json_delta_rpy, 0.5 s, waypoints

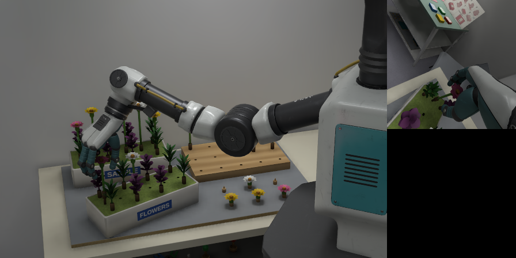R 656 -122 176, 5 0 -100, 39 92 2, 43, tips 15 17 124, 23 76 125, 6 76 125, -10 41 65, -22 40 58. Base. Camera -162 1010 989, 40 -80 -46, -90 -44 -2

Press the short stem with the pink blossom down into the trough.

{"arm": {"position": {"x": 0.9, "y": 7.7, "z": 50.9}, "thumb": {"thumb_x": 0.2, "thumb_y": 0.8, "thumb_z": -0.1}, "index": {"index_x": 0.0, "index_y": 0.1, "index_z": 0.0}, "middle": {"middle_x": 0.0, "middle_y": -0.4, "middle_z": 0.0}, "ring": {"ring_x": 0.0, "ring_y": -1.0, "ring_z": 1.0}, "little": {"little_x": 0.6, "little_y": -1.1, "little_z": 1.5}}}
